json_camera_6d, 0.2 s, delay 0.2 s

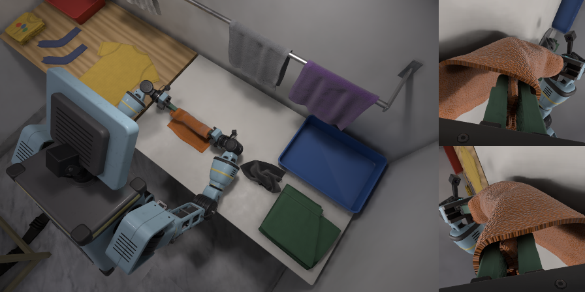R -75 -77 1308, -69 -40 60, 29 60 74, 12. L -223 -181 1356, 77 61 17, 33 -17 -93, 11. Base. Camera 1267, -5 -35 -94
{"right": {"position": [-0.075, -0.077, 1.308], "rotation": [0.659, -0.689, 0.302, 0.294, 0.605, 0.740], "gripper": 0.012}, "left": {"position": [-0.223, -0.181, 1.356], "rotation": [0.542, -0.770, 0.336, 0.334, -0.169, -0.927], "gripper": 0.011}, "base": [0.000, 0.000, 0.000]}

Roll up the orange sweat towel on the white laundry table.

{"right": {"position": [-0.056, -0.093, 1.341], "rotation": [0.703, -0.631, 0.330, 0.322, 0.695, 0.643], "gripper": 0.009}, "left": {"position": [-0.201, -0.198, 1.388], "rotation": [0.494, -0.776, 0.392, 0.454, -0.154, -0.878], "gripper": 0.008}, "base": [0.000, 0.000, 0.000]}
